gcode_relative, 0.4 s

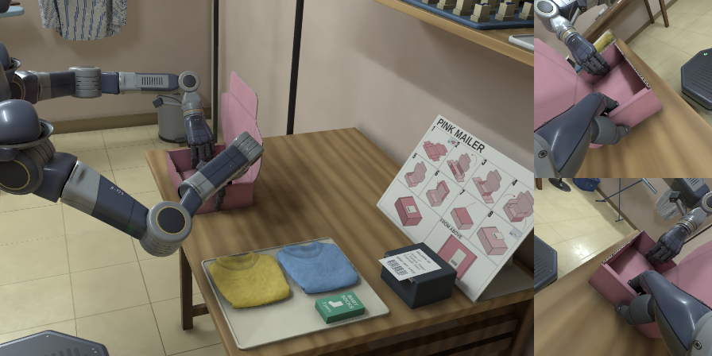R 546 -92 806, 0 0 -100, -5 100 0, 2, tips 18 42 124, 20 60 124, 3 58 124, -12 56 120, -27 59 109. L 581 155 805, 0 1 -100, 11 99 1, 3, tips 16 -44 124, 21 -62 124, 4 -62 123, -13 -63 120, -28 -64 109. Base. Camera 17 -1249 1596, 44 75 -49, 88 -48 5

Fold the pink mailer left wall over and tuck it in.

T1 G91 G1 X0.0 Y0.0 Z0.0 A0.0 B0.0 C0.0 S5.2
T1 M100 (thumb) -1.6 -35.9 19.1
T1 M100 (index) 0.5 23.1 8.7
T1 M100 (middle) -1.0 12.6 5.1
T1 M100 (ring) 0.0 5.2 1.3
T1 M100 (little) 0.1 2.6 0.0
T2 G91 G1 X0.0 Y0.0 Z0.0 A0.0 B0.0 C0.0 S0.0
T2 M100 (thumb) 1.1 1.1 1.1
